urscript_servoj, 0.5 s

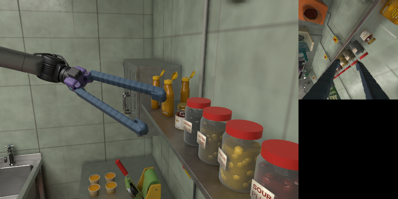R joints -29 -9 117 -82 63 -35, 673 -59 1750, 77 -59 -27, 59 48 65, 96. Torso joints 364. Camera 529 -653 1945, 22 94 -25, 97 -23 0
servoj([-0.5050, -0.1609, 2.0489, -1.4231, 1.1047, -0.6075])
rq_move(126)
set_torso([0.364])

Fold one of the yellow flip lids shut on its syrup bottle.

servoj([-0.5001, -0.1124, 1.7579, -1.1105, 1.1445, -0.6131])
rq_move(158)
